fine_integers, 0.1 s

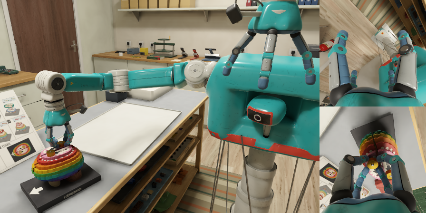R 420 -623 157, -1 0 -100, 99 17 -1, 28, tips 0 -21 122, 21 0 122, 0 20 122, -21 0 122. L 418 -18 457, 0 0 -100, 0 -100 0, 126, tips 0 73 123, 73 0 123, 0 -73 123, -73 0 123. Base. Camera 895 -7 550, -84 -42 -35, -45 89 1
42029,-62341,15707,-20244,-23967,111,2847,0,-2145,12240,2112,0,12186,0,2042,12210,-2051,0,12156,41837,-1809,45701,31382,-10,-8,12610,0,7272,12312,7279,0,12308,0,-7278,12309,-7280,0,12308,0,0,0

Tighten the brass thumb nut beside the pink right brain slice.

42017,-62343,15730,-17407,-26111,141,3447,0,-2445,12240,2383,0,12276,0,2409,12300,-2318,0,12245,41821,-1814,45713,31382,-12,3,12610,0,7273,12311,7279,0,12308,0,-7278,12309,-7280,0,12308,-2,0,0
